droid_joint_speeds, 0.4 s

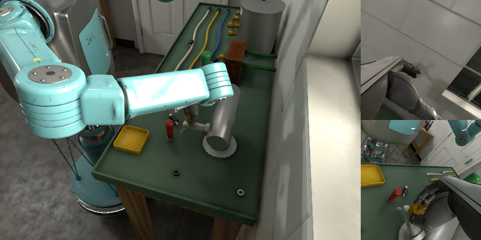R joints 105 56 -110 88 134 -70 -85, 457 -264 197, 0 0 -100, -24 97 0, 21, tips 16 29 124, 24 65 125, 6 65 125. L joints 78 7 -28 122 30 -102 108, 486 -4 551, 36 -86 -35, -92 -38 -1, 96, tips 15 12 123, 21 -106 124, 4 -106 125. Torso joints 332. Base. Camera 453 -746 704, -4 68 -74, 100 4 -2

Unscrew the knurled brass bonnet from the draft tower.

[-0.13, -0.71, 0.09, -0.64, -0.27, -1.21, -1.73, 0.93, -0.003, 0.002, 0.000, 0.000, 0.000, 0.000, 0.000, 0.000, 0.000, 0.00, 0.00, 0.00, 0.00, 0.00, 0.00, 0.00, 0.00, 0.000, 0.000, 0.000, 0.000, 0.000, 0.000, 0.000, 0.000, 0.000, 0.001, 0.000, 0.000, 0.000]
